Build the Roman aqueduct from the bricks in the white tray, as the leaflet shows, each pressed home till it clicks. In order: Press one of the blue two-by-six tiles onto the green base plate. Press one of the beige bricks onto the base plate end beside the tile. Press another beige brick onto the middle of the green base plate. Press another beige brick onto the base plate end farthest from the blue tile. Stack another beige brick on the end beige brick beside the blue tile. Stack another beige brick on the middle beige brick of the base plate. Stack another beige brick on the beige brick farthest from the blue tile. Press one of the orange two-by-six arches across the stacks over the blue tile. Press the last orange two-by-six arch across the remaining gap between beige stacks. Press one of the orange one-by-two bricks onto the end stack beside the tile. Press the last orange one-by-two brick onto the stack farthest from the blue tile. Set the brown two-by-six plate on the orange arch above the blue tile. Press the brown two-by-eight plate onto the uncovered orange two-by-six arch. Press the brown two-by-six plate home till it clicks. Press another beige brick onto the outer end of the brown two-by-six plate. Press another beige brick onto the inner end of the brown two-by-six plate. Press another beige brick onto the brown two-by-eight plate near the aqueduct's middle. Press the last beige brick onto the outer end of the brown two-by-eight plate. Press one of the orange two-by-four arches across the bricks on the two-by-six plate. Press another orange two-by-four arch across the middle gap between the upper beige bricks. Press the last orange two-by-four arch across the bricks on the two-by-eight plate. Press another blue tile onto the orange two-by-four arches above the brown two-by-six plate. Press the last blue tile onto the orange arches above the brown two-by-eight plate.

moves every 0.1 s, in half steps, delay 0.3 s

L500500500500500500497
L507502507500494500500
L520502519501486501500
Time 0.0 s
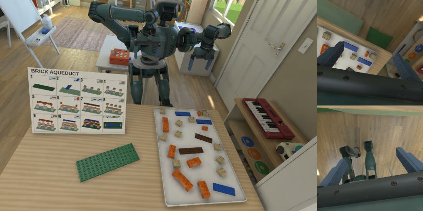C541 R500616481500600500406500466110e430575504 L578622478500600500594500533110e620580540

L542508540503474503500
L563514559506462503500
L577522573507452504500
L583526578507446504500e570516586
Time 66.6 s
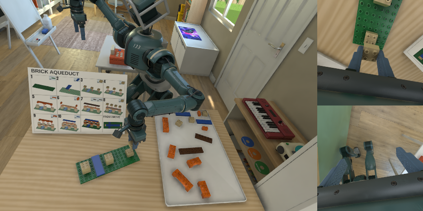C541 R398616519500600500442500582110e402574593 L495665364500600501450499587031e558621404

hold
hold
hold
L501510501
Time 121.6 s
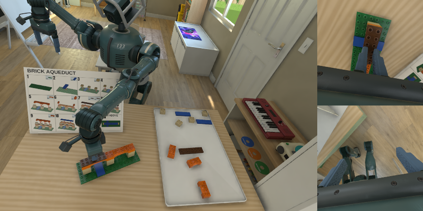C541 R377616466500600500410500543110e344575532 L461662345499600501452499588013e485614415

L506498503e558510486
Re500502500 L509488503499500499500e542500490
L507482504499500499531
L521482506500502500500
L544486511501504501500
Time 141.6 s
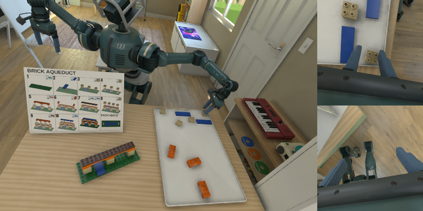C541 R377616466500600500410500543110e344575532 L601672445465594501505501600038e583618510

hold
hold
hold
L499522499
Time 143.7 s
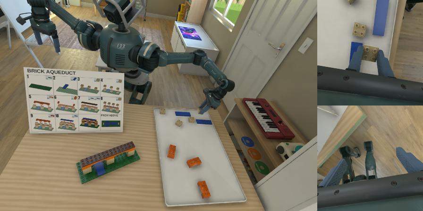C541 R377616466500600500410500543110e344575532 L585666434466594500499500600031e584615505

L400482428500490500500e507498432
L402482429500490500500e505502428
L402484429499488501500e501506421
L400484428499488501500e495506412
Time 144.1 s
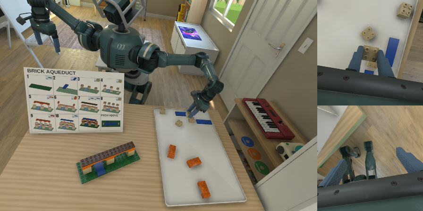C541 R377616467500600500410500543110e344575532 L566662420466594497492500600031e586615497

L400488428500490500500e489512404
L402486429500490500500
L402486429499488501500
L400490428499488501500
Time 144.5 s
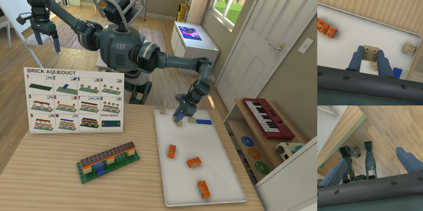C541 R377616467500600500410500543110e344575532 L542658403466594494483500598031e585617474

L400490428499490501500
L402490429500490500500
L402492429500488500500
L402496426499488501500
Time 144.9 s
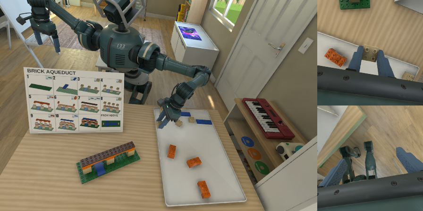C541 R377616466500600500410500543110e344575532 L520655388467594492475500597031e577620451

L400500428499488501500
L400502428499490499500
L403504428499490499500e409500431
L402506426497488500500e403496439
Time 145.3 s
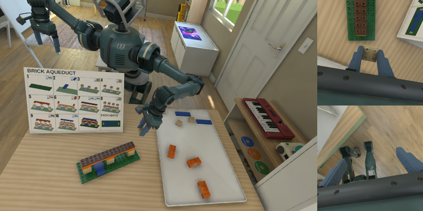C541 R377616466500600500410500543110e344575532 L498654372467594489467499594031e561624431

L402504426497488500500e398496448
L403506428497490500500e390492454
L407510429497490500500
L415510436497490500500
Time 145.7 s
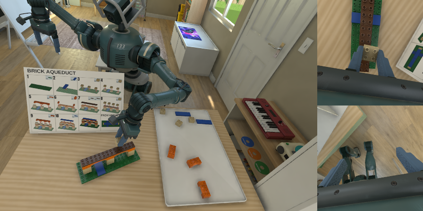C541 R377616466500600500410500543110e344575532 L477655357468594487459499591031e539624417

L435510450497492500500
L455508463497494500500
L481508479
L497506492
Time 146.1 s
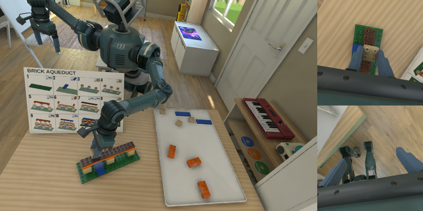C541 R377616466500600500410500543110e344575532 L459657345469594485453499589031e520622412

L503504497500500500500
hold
hold
hold
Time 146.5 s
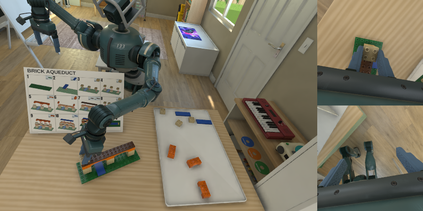C541 R377616466500600500410500543110e344575532 L453658340469594483451500587031e510621411

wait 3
L501500501
hold
hold
L500500500
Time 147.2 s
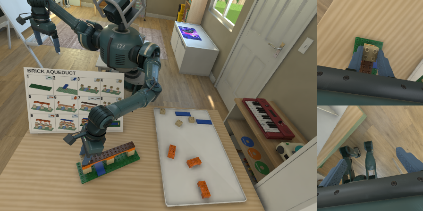C541 R377616466500600500410500543110e344575532 L453659340469594483451500587031e510621411

hold
L500502500500498500500
L499506501501496499500
L499510501503496497500
L499510501
L500508500
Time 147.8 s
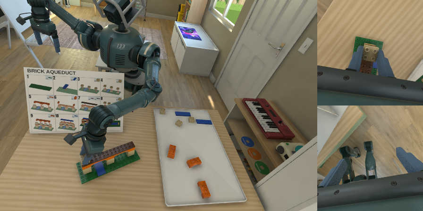C541 R377616466500600500410500543110e344575532 L453659340470594483450499587031e510621411

L500506500
L500512500
L503524500
L504532501501500499500
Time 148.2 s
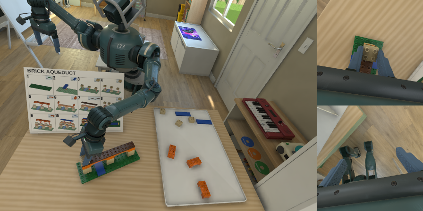C541 R377616466500600500410500543110e344575532 L453661340471594484449499586031e510622411

L504542501
L506542503504500496500
hold
hold
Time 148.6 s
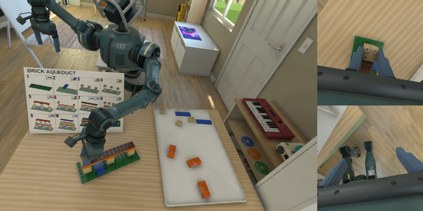C541 R377616467500600499410500543110e344575532 L453662340470594483449500586031e511623411

L503522500504500496500
L501506499503500497512
L500502500
hold
L499494501500500500500
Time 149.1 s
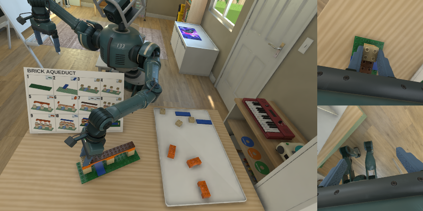C541 R377616467500600499410500543110e344575532 L453662340470594483449500586032e511623411

L501494499
L501474499
L503454506500502500500
L519458526501514499500
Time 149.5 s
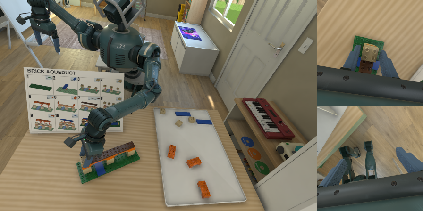C541 R377616467500600500410500543110e344575532 L453662340471594483449499586043e510623411

L538474550501530499500
L557486573501544499500
L569492590501552496500
L576498600501558496500
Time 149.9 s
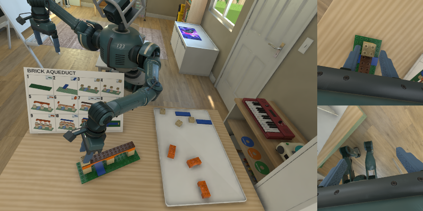C541 R377616467500600500410500543110e344575532 L454655342471594485453499588043e513620411

L578504601501558496500
L578508601501558496500
L578510601503560497500
L579514600503560497500
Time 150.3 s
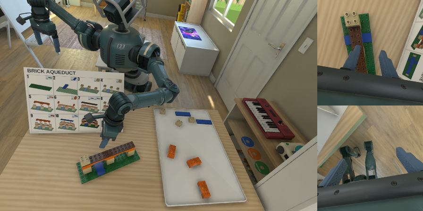C541 R377616466500600500410501543110e344575532 L471653363470595497492501600043e540623417

L579516600501558496500
L579518600500558494500
L581520598498560496500
L579524597500560497500
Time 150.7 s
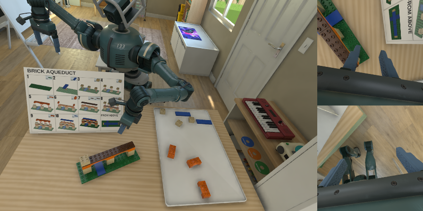C541 R377616466500600500410501543110e344575532 L488655384474596509535501594043e558625428

L579526597500558497500
L579526597500558497500
L579528594499558499500
L579530594499558499500e548472603
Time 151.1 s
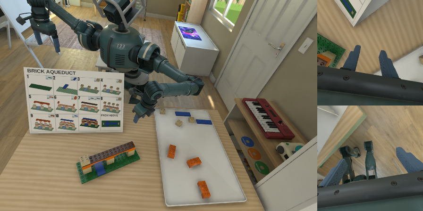C541 R377616466500600500410500543110e344575532 L505660404483597517571500571043e573623444

L578532593497558497500e540476609
L570530586497554497500
L562528575499548499500
L547524555500536500500
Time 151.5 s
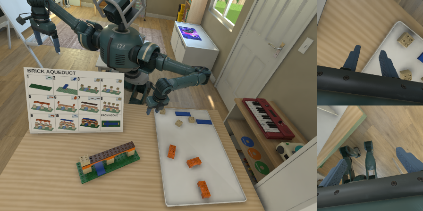C541 R377616466500600500410500543110e344575532 L522666425492598520594500535043e583617467

L531518534500522500500
L515510517500512500500
hold
hold
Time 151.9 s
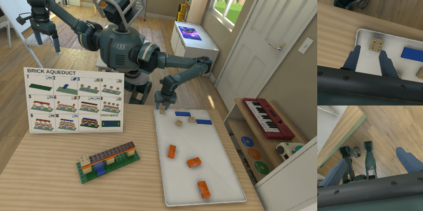C541 R377616467500600500410500543110e344575532 L534672439499598520600500504043e586612483

L500500500
hold
L503506503
L504512504
L503524503
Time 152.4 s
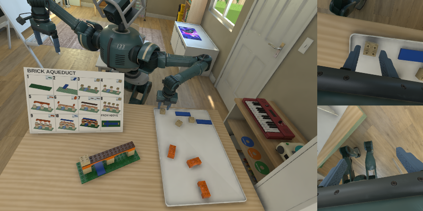C541 R377616466500600500410500543110e344575532 L535672440500598520600500501043e586612484

L500532500
L500526500
L500514500500498500460
L500506500500498500460
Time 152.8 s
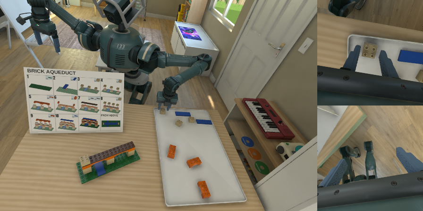C541 R377616467500600500410500543110e344575532 L535676440499598520600500501043e586611484

L500502500500500500464
hold
L500496500
L500472500e502506507
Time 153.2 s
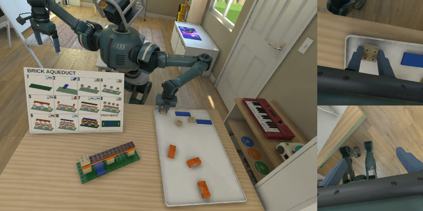C541 R377616467500600500410500543110e344575532 L535679441499598520600500502031e586611484

L496448496500498500500e503508506
L481448477500484500500e499514472
L465462453501468499500
L448468429501452499500
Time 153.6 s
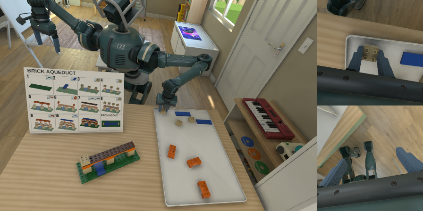C541 R377616466500600500410500543110e344575532 L535675440499598520600500501031e586612485

L435468417500442500500
L429468409499438501500
L428470407500438500500
L428472404500438500500
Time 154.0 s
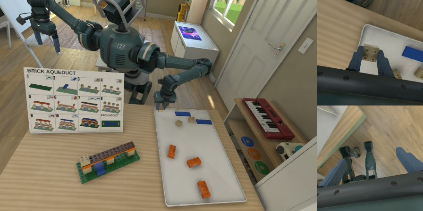C541 R377616466500600500410500543110e344575532 L529667431496598520597499523031e585615473

L428472404500436500500
L428474404497436500500
L429478403497438500500
L431480402497438500500e433504426
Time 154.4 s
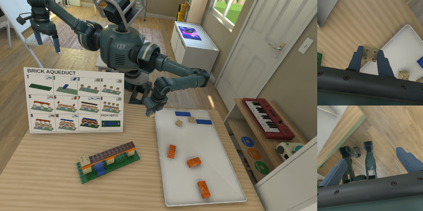C541 R377616466500600500410500543110e344575532 L511660409487598516573499568031e573622445

L429482400500436500500
L429486400499436499500
L429492400497436500500
L432494400497436500500
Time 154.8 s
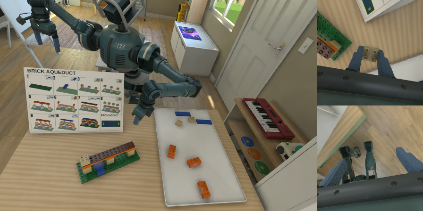C541 R377616466500600500410500543110e344575532 L495655388481598508534499594031e558624428

L432496400497438500500
L435500403497440500500
L441502411496444499500
L456504431497456497500
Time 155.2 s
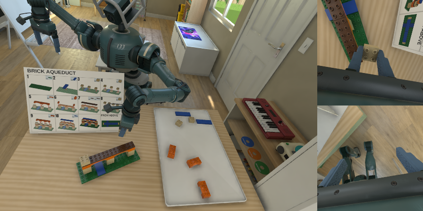C541 R377616466500600500410500543110e344575532 L480653367480598499487498599031e538623417

L470506453497470500500
L486508474497484500500
L500506489
hold
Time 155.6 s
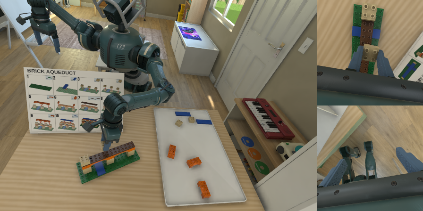C541 R377616466500600500410500543110e344575532 L468653351482598492453499588031e521621412

L503502500
hold
hold
L500510500
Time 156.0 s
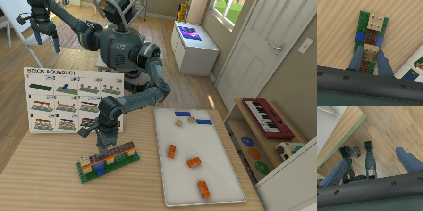C541 R377616466500600500410500543110e344575532 L467654349482598490449500586031e520621412

L499522499501500499500
L499528499
L500526500
L501520501
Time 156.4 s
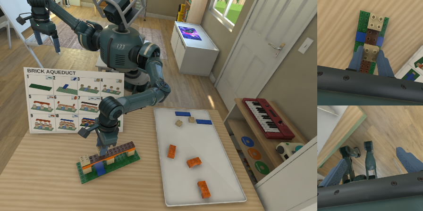C541 R377616467500600500410500543110e344575532 L467656349483598490449500586031e520622412

L500512500
L500508500
L500508500
L500516500
